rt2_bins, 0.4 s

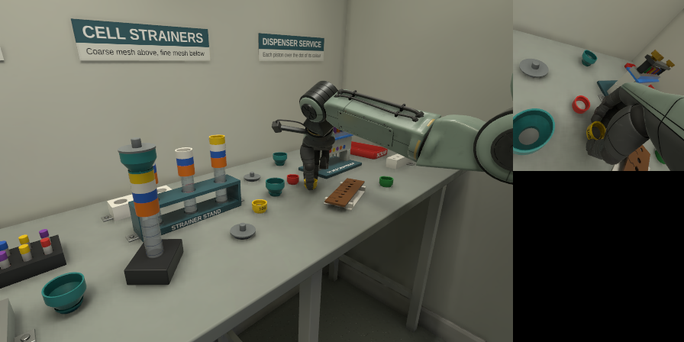R 521 146 26, 0 0 -100, 90 -43 0, 30, tips 19 31 148, 31 79 150, 8 81 150, -13 48 75. Base. Camera -181 452 320, 92 -20 -33, -22 -98 -3

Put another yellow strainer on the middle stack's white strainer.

0 114 146 179 128 128 138 222 128 129 128 128 127 128 128 127 128 128 129 125 128 128 128
